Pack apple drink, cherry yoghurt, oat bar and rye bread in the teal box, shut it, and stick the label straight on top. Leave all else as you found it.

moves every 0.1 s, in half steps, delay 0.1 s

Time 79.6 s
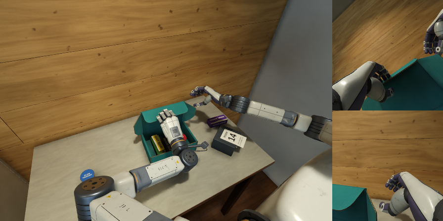C541 R538632421424562517479450584045t515517624i521577626m504577625r487577622l472579609e656623362 L502636387465543583517590460030t515472624i521428625m504426625r487431622l473431609e457614292

L492532521479500492500i500505500m500507500r500502500
L491526518482500491500i500504500m500509499
L496514491487502490500i500502500m500508499
L499498460493506489500t500509500i500492501m500498500r500492500l500492500
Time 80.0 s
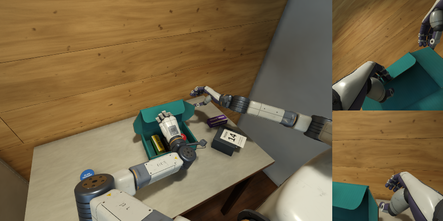C541 R537632421424562517479450584045t515517624i521577626m504577625r487577622l472579609e656623362 L501641390467554578521584451026t515473624i521433625m504430625r487433621l473431609e457614293

L484478438496510483500t500511500i500489501m500492500r500490500l500490500e457476445
L463460435497512479500t500509500m500489500r500491500e441456424
L439454439495514474500m500493500e435442401
L423456445494516468500e436432383
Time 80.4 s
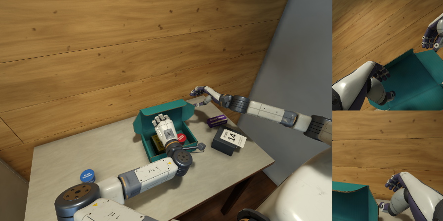C541 R537632421424562517479450584045t515517624i521577626m504577625r487577622l472579609e656623362 L497636378480561577528579445043t515482624i521424625m504425625r487423622l473421609e446606277

L412462460494518468500e447428377
L408468474494518468500e465434386
L405474490494518468500e478444402
L402478505494518468500e488454424
